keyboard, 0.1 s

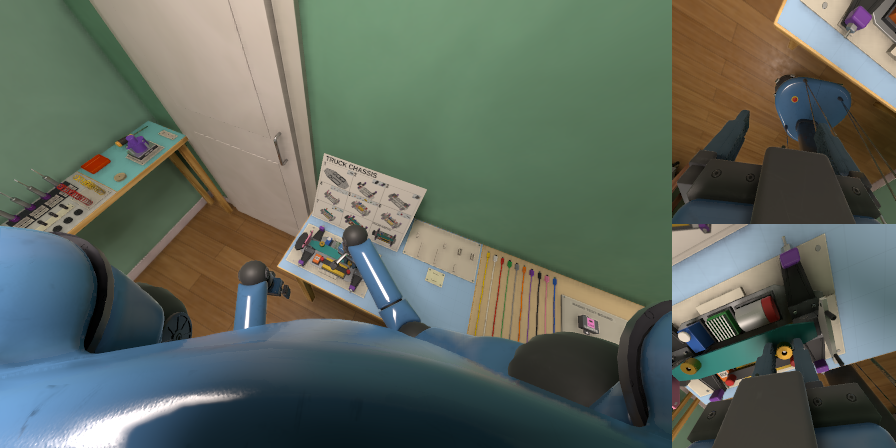R 58 838 305, 0 100 0, 80 0 -60, 28. L -224 823 185, 0 100 0, 99 0 -11, 94. Base. Camera 1727, 0 87 50, 100 0 0

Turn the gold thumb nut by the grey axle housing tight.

R> q13
